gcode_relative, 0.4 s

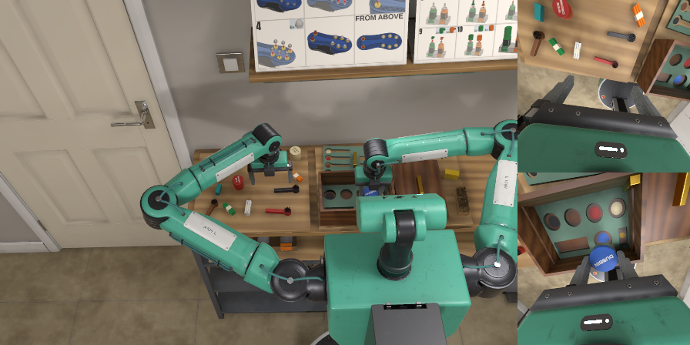R 466 -13 149, 0 0 -100, -2 -100 0, 51. L 488 309 217, 0 0 -100, 0 -100 0, 110. Base. Camera -534 214 1637, 59 8 -80, 1 -100 -9

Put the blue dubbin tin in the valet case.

T1 G91 G1 X1.6 Y1.5 Z-43.4 A0.0 B0.0 C0.0 S40.0
